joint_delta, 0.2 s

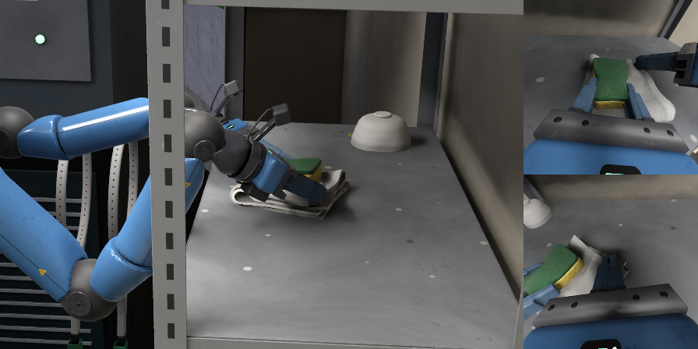R joints 52 41 112 30 -97 168, 534 -621 1410, 83 -25 -50, -32 -95 -5, 2. L joints -51 69 39 30 -42 150, 569 -500 1407, 31 -90 -32, -95 -32 -1, 49. Torso joints 843. Camera -360 -1473 1885, 64 69 -34, 74 -67 2

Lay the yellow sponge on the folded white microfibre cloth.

R499491497499510494498 L500503493500501499498
